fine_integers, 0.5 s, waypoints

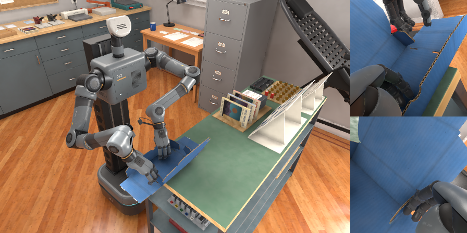R 574 -297 921, -12 17 -98, 96 26 -7, 45, tips 17 16 123, 26 78 125, 6 78 124, -15 78 121. L 494 -135 880, -5 2 -100, -89 45 5, 38, tips 17 -22 123, 26 -78 124, 6 -74 124, -15 -73 121. Base. Camera 1150 -771 1786, -53 61 -59, 75 67 1
57417,-29675,92122,-17912,-23272,-951,4492,1724,1612,12323,2632,7751,12488,560,7757,12444,-1536,7800,12102,49415,-13514,87958,16305,-26438,-612,3781,1702,-2187,12297,2640,-7799,12383,560,-7438,12388,-1487,-7258,12139,0,0,0

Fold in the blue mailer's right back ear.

58372,-25338,90922,-15871,-24973,-1652,4505,1725,1608,12320,2642,7642,12537,560,7724,12472,-1549,7847,12096,49223,-13144,86609,16372,-26216,-1195,3911,1697,-2016,12330,2670,-7642,12481,560,-7282,12403,-1500,-7101,12141,-32,0,9
